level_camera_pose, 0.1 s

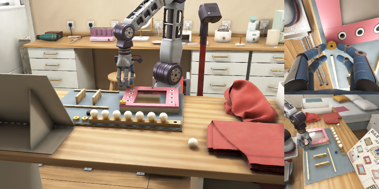R -88 444 1271, 0 100 0, -29 0 -96, 28, tips 18 -22 146, 18 22 147, -18 22 146, -18 -22 147. Base. Camera 1314, -1 37 93, 100 2 0
R478611568500600500471500404028t500500500i500500500m500500500r500500500 B500500500

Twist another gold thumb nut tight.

R478611565500600501522501402028
